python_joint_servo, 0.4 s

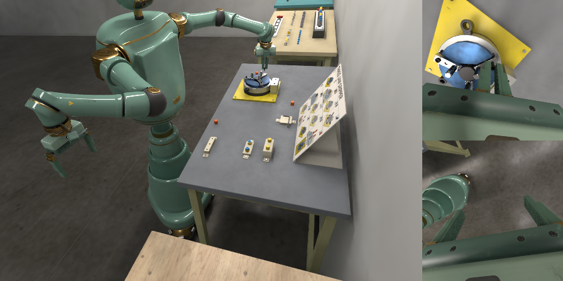R joints 83 17 77 118 38 139 -7, 162 -579 274, 0 0 -100, 0 -100 0, 110. L joints 72 75 -80 81 115 -94 152, 428 537 132, -1 0 -100, 88 47 -1, 9. Torso joints 418. Base. Camera 855 -909 805, -40 67 -63, 89 44 -10
right.servo_j([1.453, 0.302, 1.351, 2.056, 0.669, 2.430, -0.123])
right.gripper.move(0.110)
left.servo_j([1.253, 1.306, -1.396, 1.405, 2.000, -1.644, 2.646])
left.gripper.move(0.009)
torso.move(0.418)
base.move(0.000, 0.000, 0.000)

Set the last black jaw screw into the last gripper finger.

right.servo_j([1.452, 0.301, 1.351, 2.056, 0.670, 2.430, -0.123])
left.servo_j([1.241, 1.300, -1.398, 1.395, 1.988, -1.624, 2.645])
left.gripper.move(0.000)
